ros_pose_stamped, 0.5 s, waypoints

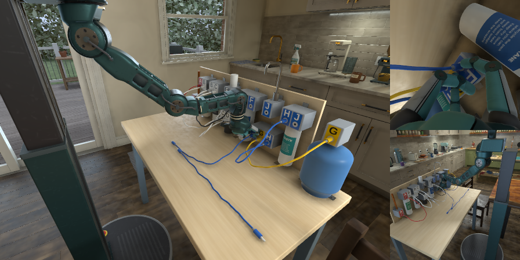R 680 -169 108, 69 -2 -72, 72 -2 69, 32, tips 0 29 107, 19 11 148, -20 11 148. Base. Camera 7 -735 579, 47 75 -46, 85 -53 0
pose: {position: {x: 0.6798, y: -0.1689, z: 0.1084}, orientation: {x: 0.666, y: 0.646, z: 0.259, w: 0.269}}
gripper: {position: 0.0324}
thumb: {thumb_x: 0.0000, thumb_y: 0.0292, thumb_z: 0.1069}
index: {index_x: 0.0188, index_y: 0.0109, index_z: 0.1475}
middle: {middle_x: -0.0196, middle_y: 0.0113, middle_z: 0.1476}
base: {forward: 0.0000, left: 0.0000, turn_left: 0.000}

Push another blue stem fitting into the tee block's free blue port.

pose: {position: {x: 0.6794, y: -0.1686, z: 0.1088}, orientation: {x: 0.666, y: 0.646, z: 0.258, w: 0.268}}
gripper: {position: 0.0295}
thumb: {thumb_x: 0.0000, thumb_y: 0.0291, thumb_z: 0.1059}
index: {index_x: 0.0173, index_y: 0.0102, index_z: 0.1518}
middle: {middle_x: -0.0170, middle_y: 0.0100, middle_z: 0.1526}
base: {forward: 0.0002, left: 0.0000, turn_left: 0.000}
